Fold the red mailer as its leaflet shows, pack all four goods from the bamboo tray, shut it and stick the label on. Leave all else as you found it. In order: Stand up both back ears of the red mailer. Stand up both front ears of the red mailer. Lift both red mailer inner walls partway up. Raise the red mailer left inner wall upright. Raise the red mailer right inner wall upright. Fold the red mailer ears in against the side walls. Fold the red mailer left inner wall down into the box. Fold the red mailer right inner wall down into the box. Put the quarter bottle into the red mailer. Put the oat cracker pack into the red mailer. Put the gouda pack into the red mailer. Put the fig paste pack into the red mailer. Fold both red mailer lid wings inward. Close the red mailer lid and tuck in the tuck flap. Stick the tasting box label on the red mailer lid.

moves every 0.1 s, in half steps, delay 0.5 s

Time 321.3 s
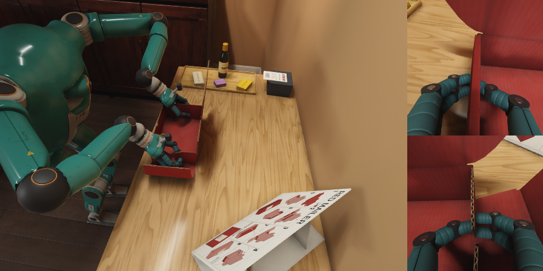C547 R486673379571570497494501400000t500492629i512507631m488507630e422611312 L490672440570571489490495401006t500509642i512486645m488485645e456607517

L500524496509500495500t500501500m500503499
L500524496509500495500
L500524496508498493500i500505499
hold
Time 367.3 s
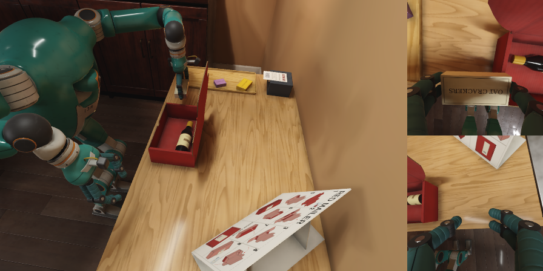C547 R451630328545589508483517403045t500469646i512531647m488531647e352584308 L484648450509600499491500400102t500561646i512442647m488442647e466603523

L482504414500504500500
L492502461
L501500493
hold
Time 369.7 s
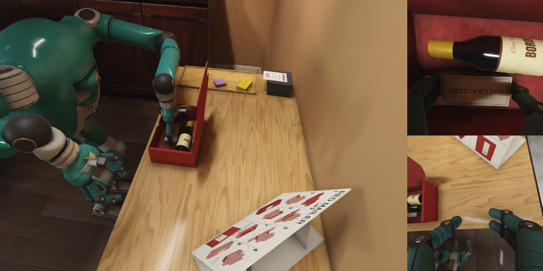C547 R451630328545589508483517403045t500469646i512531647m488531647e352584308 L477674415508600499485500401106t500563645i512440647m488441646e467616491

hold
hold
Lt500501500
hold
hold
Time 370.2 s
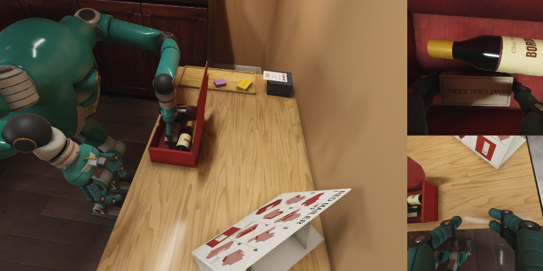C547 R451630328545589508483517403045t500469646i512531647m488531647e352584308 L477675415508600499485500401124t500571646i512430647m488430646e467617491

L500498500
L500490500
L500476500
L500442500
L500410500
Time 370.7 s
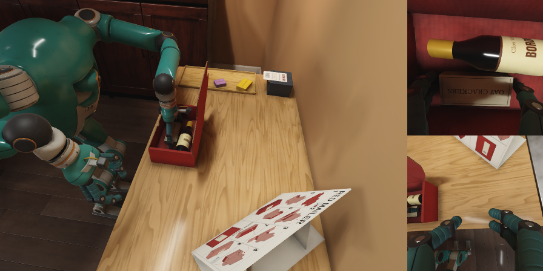C547 R451630328545589508483517403045t500469646i512531647m488531647e352584308 L477675415508600499485500401126t500573646i512428647m488428646e467617491

L500392500
L498398501
L498438501
L500480500
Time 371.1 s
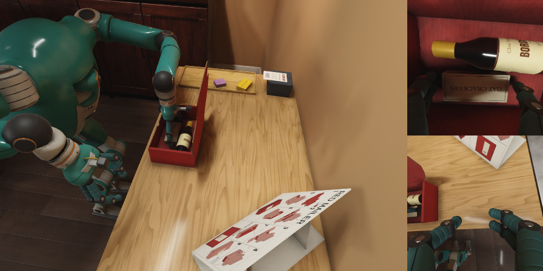C547 R451630328545589508483517403045t500469646i512531647m488531647e352584308 L477669415508600499485500401126t500573646i512428647m488428646e468613491

hold
hold
hold
L497500504 B501500498
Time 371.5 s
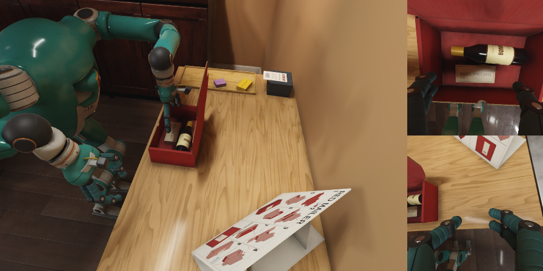C547 R451630328545589508483517403045t500469646i512531647m488531647e352584308 L477649415509600498485500401126t500573646i512428647m488428646e469604490

L496500509500498500500 B503500495
L495500516500496500500 B504500491
L494500522500496500500 B506500487
L492500527500494500500 B508501484
L491502530500492500500 B509501482
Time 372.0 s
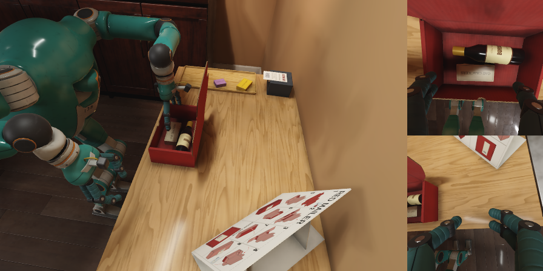C547 R451630327545589508483517403045t500469646i512531647m488531647e352584308 L477649415509600499485500401126t500573646i512428647m488428646e469602490

L489502534500492500500 B510501480
L485500536500492500500 B510500479
L488500536501492502500 B511500478
L488502536501492502500 B511501478
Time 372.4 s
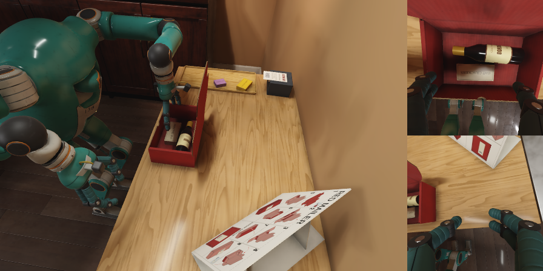C547 R450630324545589507480517404045t500469646i512531647m488531647e350584308 L477649415509600498485500401126t500573646i512428647m488428646e472603490

L489500534500492500500 B510501479
L490500531500492500500 B509501481
L489498526500494500500 B508500484
L492500523500496500500 B506500487
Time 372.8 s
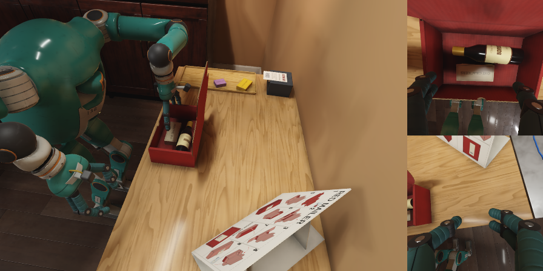C547 R447630319546589504474517405045t500469646i512531647m488531647e347584309 L477649415509600498485499401126t500573646i512428647m488428646e479603490

L495502516503496501500 B505500490
L495500512 B503501493
L497500504500498500500
hold
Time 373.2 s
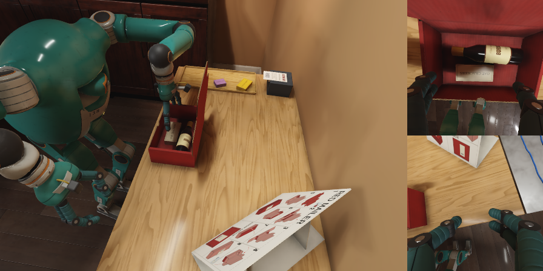C547 R443630313546589501468517407045t500469646i512531647m488531647e342584309 L477649415509600498484499401126t500573646i512428647m488428646e487604488

hold
hold
hold
hold
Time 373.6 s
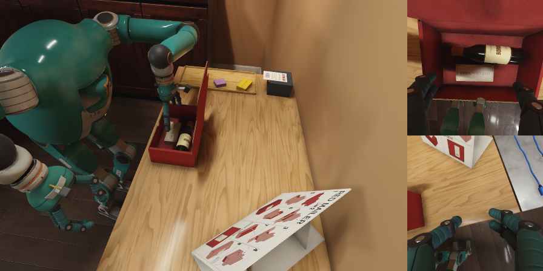C547 R441630311546589500466517408045t500469646i512531647m488531647e340584310 L477649414509600499484500401126t500573646i512428647m488428646e491604486

hold
L509498545499502498500t500495500i500505500m500505500e501474552
L516496592498506497500e499468601
L518494611498508497500i500504500m500505500e491480619
L518498611499508498500t500497500i500504500m500505500
L521494607500506496500t500497500i500504500
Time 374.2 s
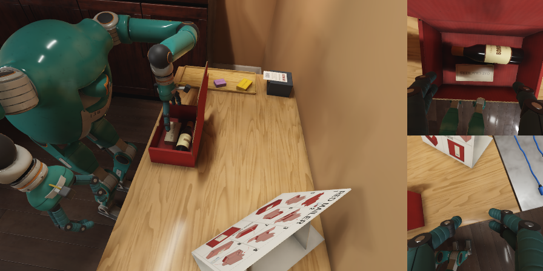C547 R441630311546589500466517408045t500469646i512531647m488531647e340584310 L477649415509600499485500401126t500573646i512428647m488428646e491604487

L518496607500506496500m500503500
L519496608498508497500t500497500
L522496609499508498500t500498501i500502501m500503501
L530496604500508496500t500499500i500501500m500500499
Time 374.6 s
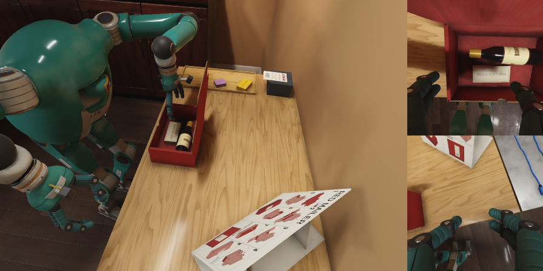C547 R441630311546589500466517408045t500469646i512531647m488531647e340584310 L480648430511599497481499402118t500568646i512433647m488433647e490600504

L543498598500508496500t500498500i500503500m500503500
L563502584499508494500t500500499i500500499m500499499
L578504571499510494500m500499500
L592508559499512494500m500498500
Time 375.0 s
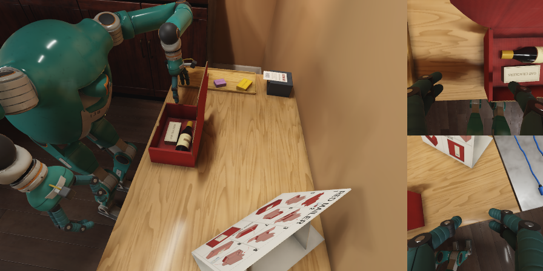C547 R441630311546589500466518408045t500469646i512531647m488531647e340584310 L485647456514599495475498403110t500564646i512437647m488438647e477596537

L598510549499512494500i500499500
L600510545498512492500
L599508543498512492500
L599510543498512492500
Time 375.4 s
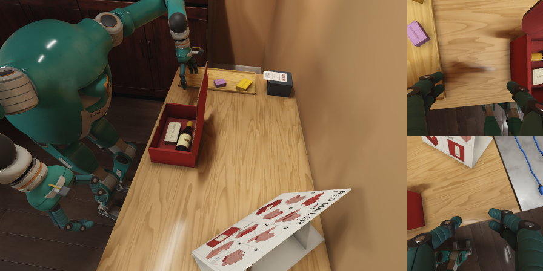C547 R441630311546589500466518408045t500469646i512531647m488531647e340584310 L494647474516598493470498405106t500563646i512439647m488439647e465591551

L599510543498512492500
L599510543498512492500
L599508543498512492500
L601510542498512492500
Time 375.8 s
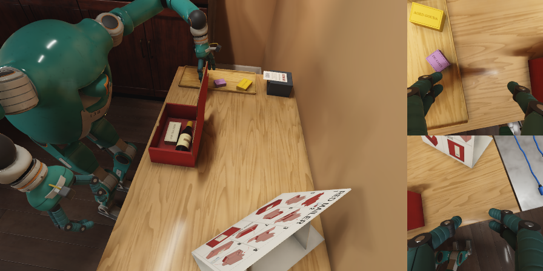C547 R441630311546589500466517408045t500469646i512531647m488531647e340584310 L514649485520597490462498408109t500564646i512438647m488437646e461591554

L601508542498512492500
L601508542498512492500
L595508539498510492500
L559506524499506494500
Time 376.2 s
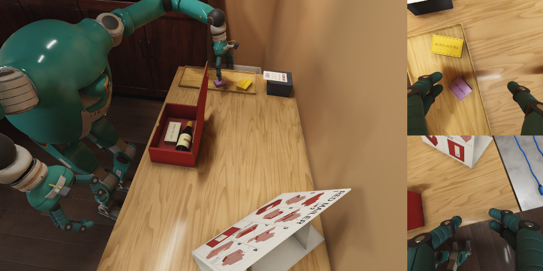C547 R441630311546589500466517408045t500469646i512531647m488531647e340584310 L536651495523596486453499411109t500564646i512438647m488437646e465595552

L520500507
hold
hold
hold
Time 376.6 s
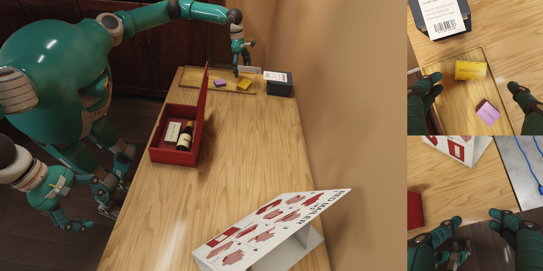C547 R441630311546589500466517408045t500469646i512531647m488531647e340584310 L558653504526595482446499416109t500564646i512438647m488437646e473601543

hold
L490538483500498500500e495506507
L481574469500496500500
L484580475
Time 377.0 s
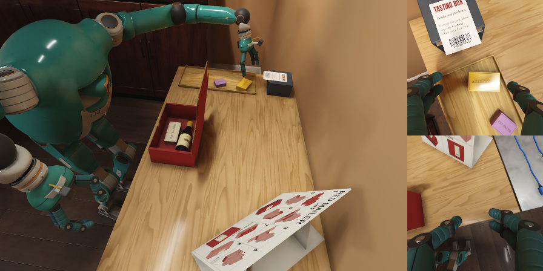C547 R441630311546589500466517408045t500469646i512531647m488531647e340584310 L565654507528594480443500418109t500564646i512438647m488437646e477604539

L495556491
L504532507
L510514517
L514504522
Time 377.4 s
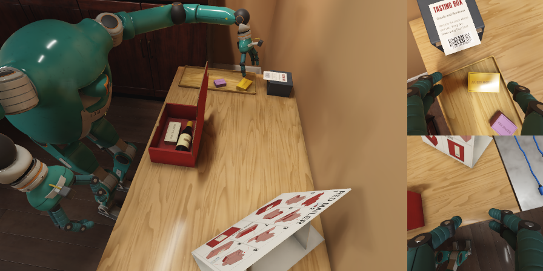C547 R441630311546589500466517408045t500469646i512531647m488531647e340584310 L564657506528594481444500417109t500564646i512438647m488437646e476604539

L513506520
L510512513
L505520504t500499500
L501520502t500497501
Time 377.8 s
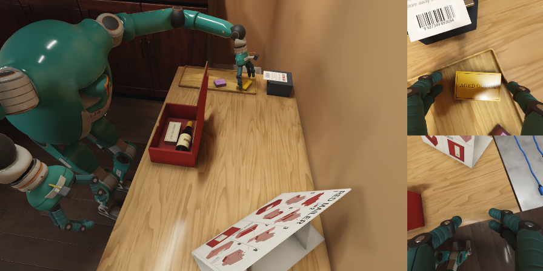C547 R441630311546589500466517408045t500469646i512531647m488531647e340584310 L563670503528594481445500417109t500564646i512438647m488437646e476609540

hold
Lt500495502
L501514502504498500500
Lt500494502
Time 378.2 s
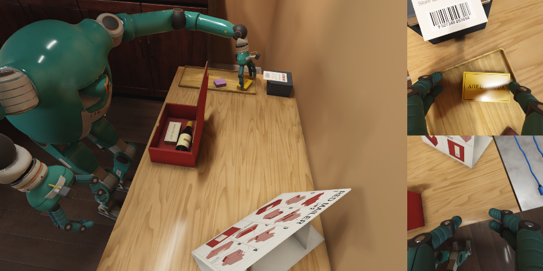C547 R441630311546589500466517408045t500469646i512531647m488531647e340584310 L565671507528594481445500417111t500566645i512438647m488437646e477610538

Lt500494502
Lt500492501i500504500m500505500
Lt500493501i500505500
Li500505500m500505500
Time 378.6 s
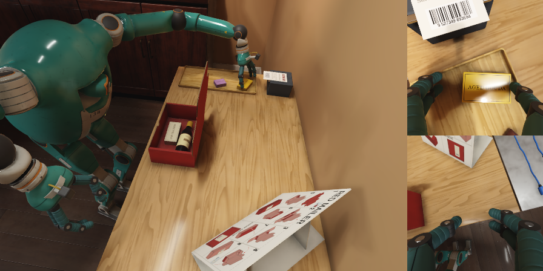C547 R441630311546589500466517408045t500469646i512531647m488531647e340584310 L565672507528594479445498417112t500567644i512438647m488437646e477610538

Li500505500m500505500
Li500505500m500506500
Lt500493501i500505500m500506500
Lt500492501i500505500m500506500
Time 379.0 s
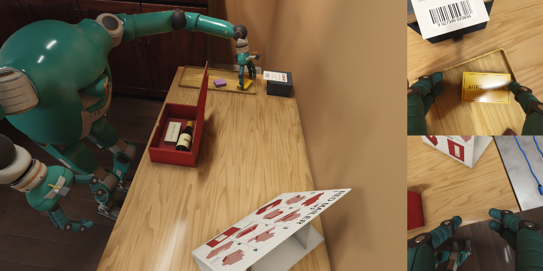C547 R441630311546589500466517408045t500469646i512531647m488531647e340584310 L565672507528594479445498416109t500566645i512439647m488439646e477610538

Lt500492501i500505500m500506500
Lt500491501i500505500m500506500
Lt500490502i500505500m500506500
Lt500490502i500505500m500506500
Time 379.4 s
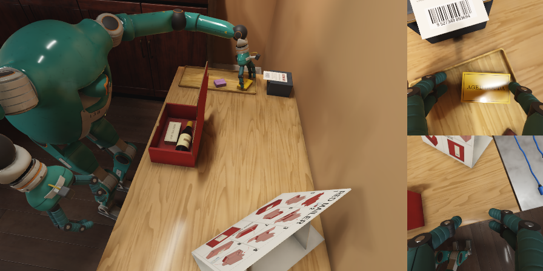C547 R441630311546589500466517408045t500469646i512531647m488531647e340584310 L565672507528594479445498416102t500565644i512445647m488446646e477610538

Lt500489502i500505500m500505500
Lt500488502i500505500m500505500
Lt500488501i500505500m500505500
Lt500487501i500505500m500505500
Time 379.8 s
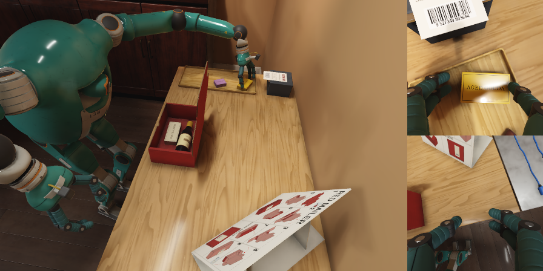C547 R441630311546589500466517408045t500469646i512531647m488531647e340584310 L565672507528594479445498417095t500564644i512451646m488453646e477610538

Lt500487501i500505500m500505500
Lt500488501i500505500m500505500
Lt500488502i500505500m500505500
Lt500487502i500505500m500500501
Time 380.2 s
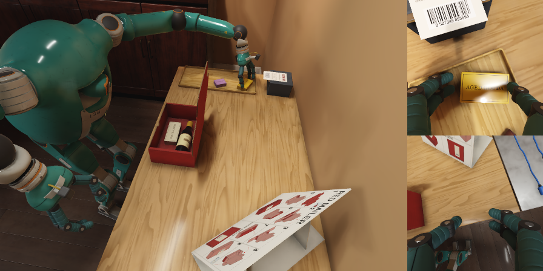C547 R441630311546589500466517408045t500469646i512531647m488531647e340584310 L565672507528594479445498417087t500562644i512457646m488459646e477610538

Li500505500
Li500505500
Lt500488501i500499500m500501499
L502516508i500499500
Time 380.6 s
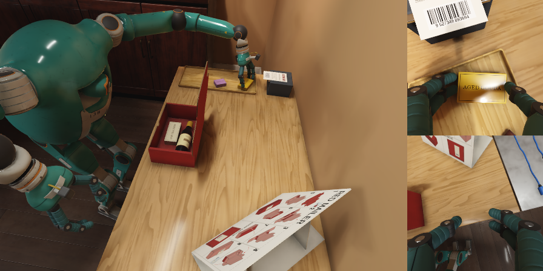C547 R441630311546589500466518408045t500469646i512531647m488531647e340584310 L565672506528594479445498416078t500557644i512462646m488463646e477610538

hold
Lt500493501m500501500
Lt500490501i500503500m500503500
Lt500487501i500505499m500505499
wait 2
L500500504t500489501i500501500m500502500
L498488501t500496502i500490502m500492501
L496488497t500507501i500477501m500483501
L494490494t500512500i500475500m500478500
L493498495t500510500
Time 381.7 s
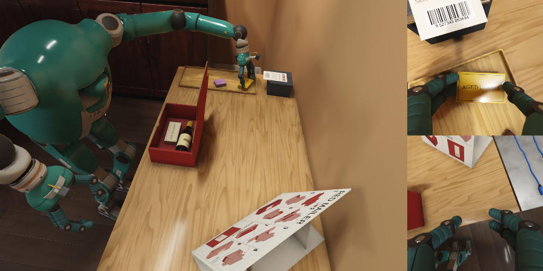C547 R441630311546589500466518408045t500469646i512531647m488531647e340584310 L565671506528594479445498416074t500555644i512466646m488462646e477610538

L494504497
L496514500
L498520501
L500524500
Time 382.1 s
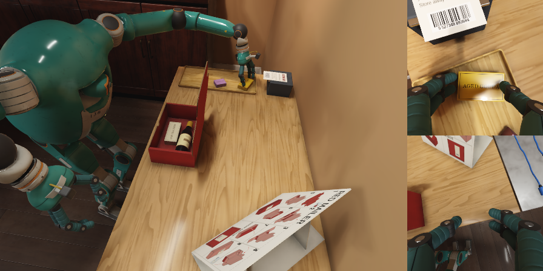C547 R441630311546589500466517408045t500469646i512531647m488531647e340584310 L565670507528594481445499416078t500552646i512457648m488456647e476609539

L501524502
L501516502
hold
hold
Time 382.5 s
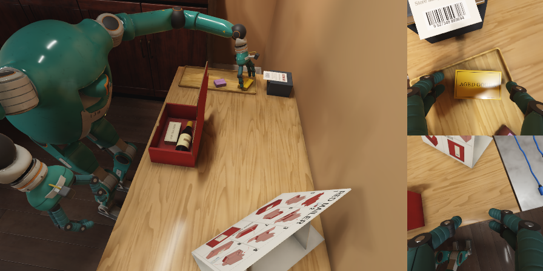C547 R441630311546589500466517408045t500469646i512531647m488531647e340584310 L563671506529594481445500416104t500562646i512440647m488440647e476610540

hold
Lt500494500i500505500m500506500
hold
Li500505500
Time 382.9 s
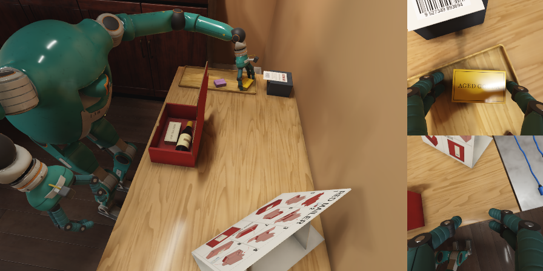C547 R441630311546589500466517408045t500469646i512531647m488531647e340584310 L564674506529594481445500416105t500562646i512440647m488440646e476611540

Lt500503500i500505500m500507501
Li500505500m500507501
Li500505500m500507501
Li500505500
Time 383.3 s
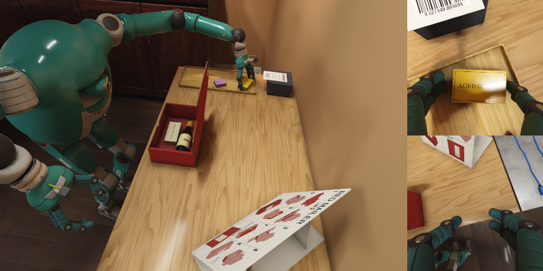C547 R441630311546589500466517408045t500469646i512531647m488531647e340584310 L564674506529594482445501416100t500559646i512442647m488441646e476611540

Li500505500m500507501
Li500505500
Li500505500m500502501
Li500505500
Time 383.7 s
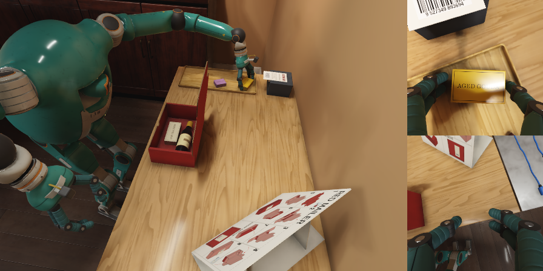C547 R441630311546589500466517408045t500469646i512531647m488531647e340584310 L564674506529594482445501416098t500560646i512449646m488442646e476611540

Li500505500
Li500505500
Li500505500m500502500
Li500505500
Li500505500
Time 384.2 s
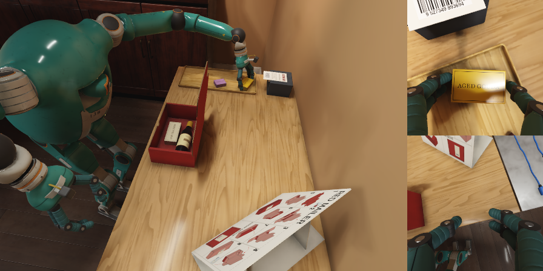C547 R441630311546589500466517408045t500469646i512531647m488531647e340584310 L564674506529594482445501416095t500561646i512454646m488443646e476611540

Lt500493500i500501500m500503501
Lt500489500i500503499m500506501
Lt500485500i500506499m500510501
Li500510499m500512502
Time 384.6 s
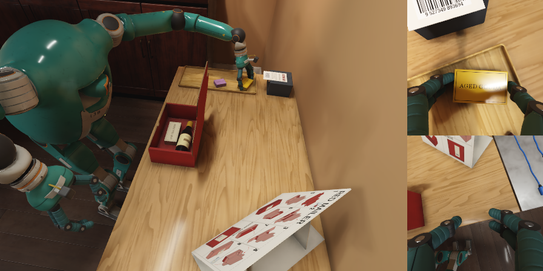C547 R441630311546589500466517408045t500469646i512531647m488531647e340584310 L564674506529594482445501416093t500561646i512459647m488442646e476611540

Lt500489501i500514499m500513502
Li500516498m500511501
hold
Lt500490500m500507500
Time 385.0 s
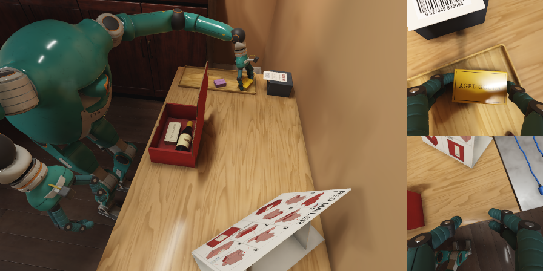C547 R441630311546589500466517408045t500469646i512531647m488531647e340584310 L564674506529594482445501416089t500557646i512459646m488443646e476611540

hold
L498500497t500489500i500514499
L498492497
L492466493
L479430491t500491501m500503501
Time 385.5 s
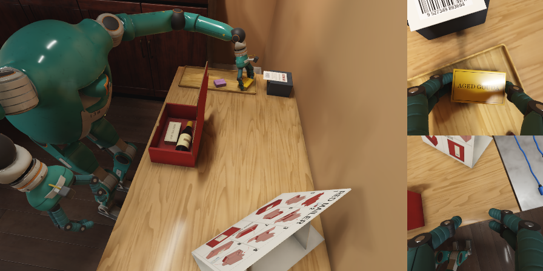C547 R441630311546589500466517408045t500469646i512531647m488531647e340584310 L564674507529594482445501416084t500555646i512458646m488448646e476611540

L455420481498496501500
L429444471500492500500
L412468462500490500500
L406478458498490501500
L407480456498490501500
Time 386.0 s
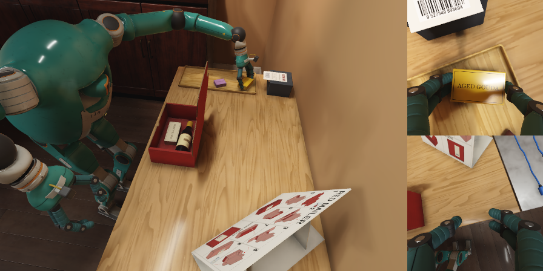C547 R441630311546589500466517408045t500469646i512531647m488531647e340584310 L563672506529594482445500416081t500554645i512458647m488453647e475609540

L404482455499490503500
L405482457501488502500
L405482457501488502500
L404482455498490501500
